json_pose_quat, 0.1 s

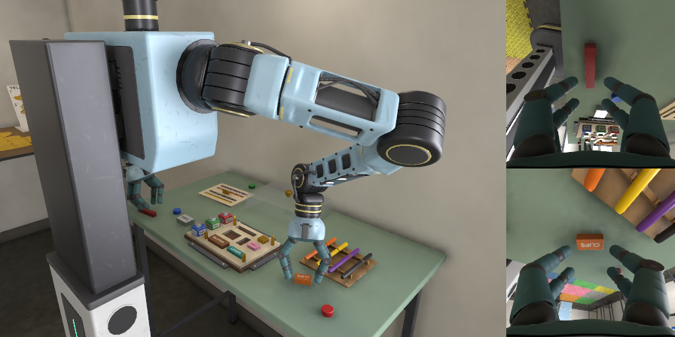R 261 -244 39, -25 -16 -95, 53 -85 0, 51, tips 18 -33 131, 19 34 131, -19 33 131, -19 -33 131. L 200 329 45, 6 -34 -94, 99 16 0, 35, tips 19 26 131, 19 -25 131, -19 -25 131, -19 25 131. Base. Camera -318 -652 557, 67 66 -35, 70 -71 0
{"right": {"position": [0.261, -0.244, 0.039], "rotation": [0.041, 0.951, 0.271, -0.145], "gripper": 0.051, "thumb": [0.018, -0.033, 0.131], "index": [0.019, 0.034, 0.131], "middle": [-0.019, 0.033, 0.131], "ring": [-0.019, -0.033, 0.131]}, "left": {"position": [0.200, 0.329, 0.045], "rotation": [0.134, 0.638, 0.750, -0.113], "gripper": 0.035, "thumb": [0.019, 0.026, 0.131], "index": [0.019, -0.025, 0.131], "middle": [-0.019, -0.025, 0.131], "ring": [-0.019, 0.025, 0.131]}, "base": [0.000, 0.000, 0.000]}

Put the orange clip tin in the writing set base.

{"right": {"position": [0.261, -0.243, 0.027], "rotation": [0.041, 0.951, 0.271, -0.144], "index": [0.019, 0.035, 0.131], "middle": [-0.019, 0.034, 0.131]}}
